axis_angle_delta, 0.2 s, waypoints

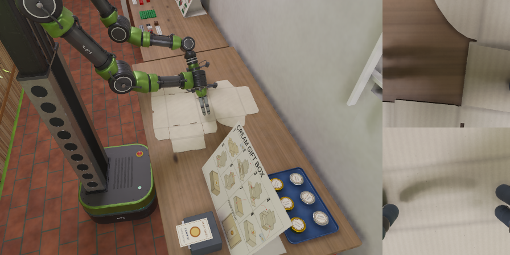R 585 -32 38, 17 0 -99, 1 -100 0, 99, tips 0 -59 146, 12 58 147, -12 58 147. L 583 144 27, 21 4 -98, 3 -100 -3, 126, tips 0 75 146, 12 -74 147, -12 -74 147. Base. Camera 427 -1092 1052, 5 67 -74, 99 -12 -4

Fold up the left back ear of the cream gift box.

right position: -3.8 -0.3 -0.3; rotation: -0.06 0.99 0.12 2.2; gripper: 10.0; thumb: 0.0 0.0 0.0; index: 0.0 0.0 0.0; middle: 0.0 0.0 0.0
left position: -2.1 0.7 2.6; rotation: 0.96 0.28 -0.01 1.5; thumb: 0.0 -0.1 0.0; index: 0.0 0.1 0.0; middle: 0.0 0.0 0.0
base: 0.0 0.0 0.0
